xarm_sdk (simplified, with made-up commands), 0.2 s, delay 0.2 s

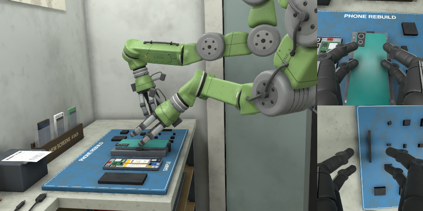R 454 -278 85, -28 5 -96, 1 100 5, 56, tips 18 -36 147, 18 36 146, -18 36 147, -18 -36 146. L 450 -37 67, 78 -1 -62, 0 -100 1, 43, tips 18 30 146, 18 -29 146, -18 -31 146, -18 29 146. Base. Camera 195 910 349, 19 -96 -19, -98 -19 -5
right.set_servo_cartesian([454.1, -277.6, 85.4, 177.1, -16.1, -179.5])
right.set_gripper_position(376)
right.move_thumb(18.4, -36.0, 146.8)
right.move_index(18.4, 35.8, 146.4)
right.move_middle(-18.4, 36.2, 146.7)
right.move_ring(-18.4, -36.4, 146.4)
left.set_servo_cartesian([450.1, -36.6, 66.8, 179.5, -51.7, 0.2])
left.set_gripper_position(293)
left.move_thumb(18.3, 30.0, 146.4)
left.move_index(18.4, -29.5, 146.2)
left.move_middle(-18.4, -30.6, 145.5)
left.move_ring(-18.4, 29.2, 145.8)
base.move(0.0, 0.0, 0.0)

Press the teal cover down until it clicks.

right.set_servo_cartesian([455.6, -277.8, 84.7, 177.1, -16.2, -179.5])
right.set_gripper_position(375)
right.move_thumb(18.4, -36.1, 146.8)
right.move_index(18.4, 35.7, 146.4)
right.move_middle(-18.4, 36.9, 146.8)
right.move_ring(-18.4, -36.1, 146.3)
left.set_servo_cartesian([450.2, -35.1, 64.4, 179.7, -51.4, 0.0])
left.set_gripper_position(292)
left.move_thumb(18.3, 29.6, 146.4)
left.move_index(18.4, -29.8, 146.3)
left.move_middle(-18.4, -29.8, 147.6)
left.move_ring(-18.4, 31.0, 147.9)
